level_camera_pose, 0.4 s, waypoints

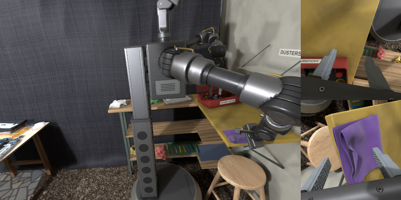R 452 534 695, -1 73 68, 0 -68 73, 81. L 432 387 1049, 0 100 0, -100 0 0, 55. Base. Camera 548, -3 36 93, 100 8 0
R613633424499573568500432573081 L608597512500600500400500500055 B500500500

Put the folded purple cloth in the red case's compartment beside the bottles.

R613640423500570572500428570081
